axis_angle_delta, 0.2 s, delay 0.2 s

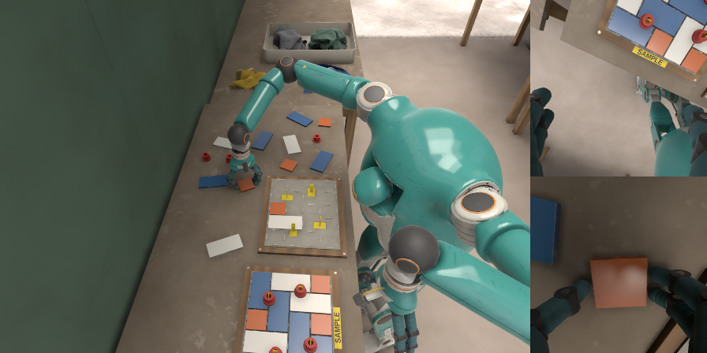R 454 -337 16, 0 0 -100, -100 -7 0, 58, tips 0 -37 146, 12 38 146, -12 37 146. L 321 346 284, 0 0 -100, 0 -100 0, 126, tips 0 75 145, 12 -74 147, -12 -74 147. Base. Camera 598 570 995, -16 -67 -72, -96 29 -5

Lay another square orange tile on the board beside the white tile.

right position: -0.1 0.0 -0.3; gripper: 3.6; thumb: 0.0 1.4 -0.2; index: 0.0 -1.0 -0.1; middle: 0.0 -1.0 -0.1
left position: 0.0 0.0 0.0
base: 0.0 0.0 0.0
